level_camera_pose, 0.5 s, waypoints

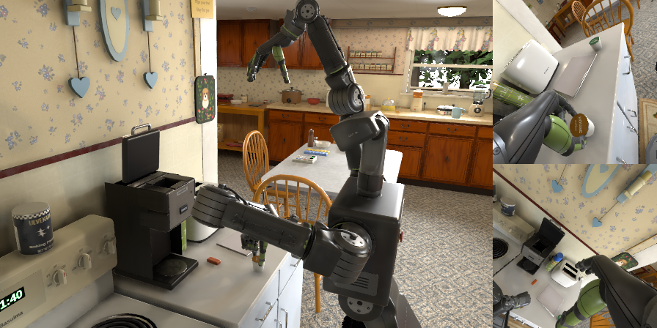R 67 83 1185, 0 100 0, -91 0 41, 96, tips 15 -12 123, 21 106 124, 4 106 125, -13 107 122, -28 104 102. L 47 680 1162, -1 100 -1, 33 -1 -94, 25, tips 15 -18 124, 15 -71 125, 6 -44 65, -10 -41 58, -21 -41 53. Camera 1654, 0 29 96, 100 -1 0
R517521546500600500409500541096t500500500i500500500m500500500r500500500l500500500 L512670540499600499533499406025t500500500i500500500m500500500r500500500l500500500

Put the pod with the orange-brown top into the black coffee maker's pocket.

L510645540499600499533499406010t501491499i501508499m500499500r499499499
